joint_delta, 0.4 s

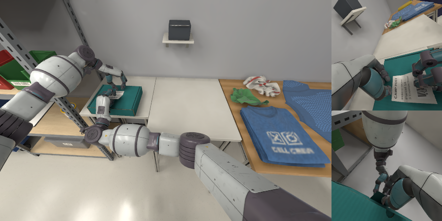R joints 76 -8 -88 74 -56 -89 97, 760 321 96, 92 -6 -38, 37 -7 93, 14, tips 21 40 154, 30 75 155, 6 75 154. L joints 89 41 -51 65 92 -73 -54, 877 311 81, 0 0 -100, -41 91 0, 16, tips 23 -41 153, 30 -76 154, 6 -77 154. Torso joints 433. Base. Head 0 48. Camera 216 0 585, 67 0 -74, 0 -100 0

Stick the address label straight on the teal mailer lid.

R488502499529496485480498t500503499i500500500m500500500 L499499500497501501497505t498505501i500499500m500499500 B500500500
